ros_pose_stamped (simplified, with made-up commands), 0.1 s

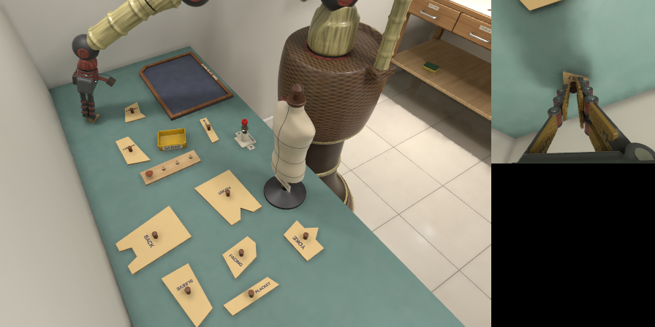R 881 -340 37, 28 -12 -95, 41 91 1, 12. Base. Camera 783 824 852, -29 -59 -75, -89 45 -1
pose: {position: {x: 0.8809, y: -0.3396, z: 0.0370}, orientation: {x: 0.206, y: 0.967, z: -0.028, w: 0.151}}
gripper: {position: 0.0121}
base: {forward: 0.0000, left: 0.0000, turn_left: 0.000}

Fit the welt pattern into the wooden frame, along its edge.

pose: {position: {x: 0.8761, y: -0.3408, z: 0.0547}, orientation: {x: 0.204, y: 0.967, z: -0.028, w: 0.152}}
gripper: {position: 0.0065}
